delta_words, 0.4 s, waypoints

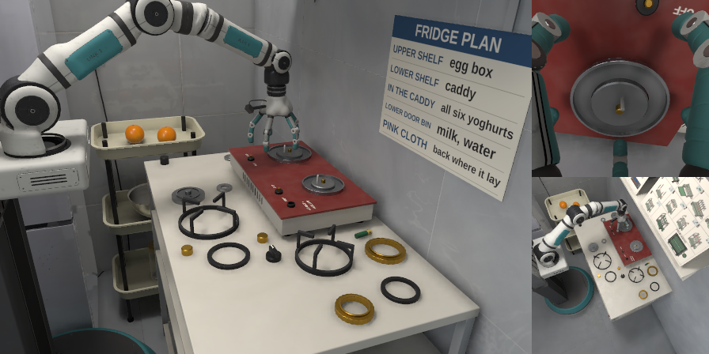R 41 491 1341, 1 100 0, 38 -1 92, 141, tips 0 -78 147, 75 -25 147, 46 63 147, -47 64 147, -75 -25 147. Base. Camera 626, 1 42 91, 100 -2 0

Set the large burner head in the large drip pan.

R left 82 up 8 near 49 tipaway 0 close 23t500510499i490504500m493490500r507491500l511504500
